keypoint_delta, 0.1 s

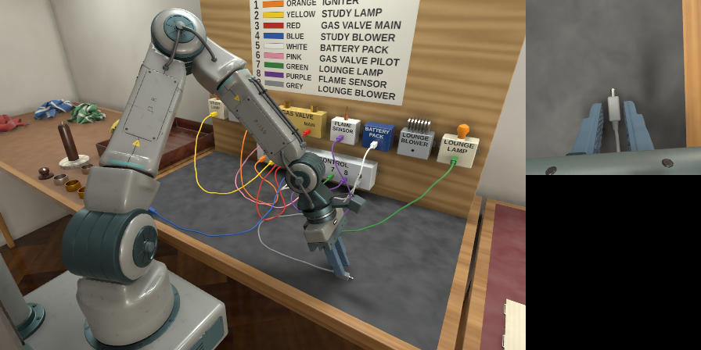R 156 497 529, 35 91 -21, -50 -1 -87, 22. Base. Camera 528, -1 46 89, 100 3 0

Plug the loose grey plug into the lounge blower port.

R500513500500501499499501500 B500500500
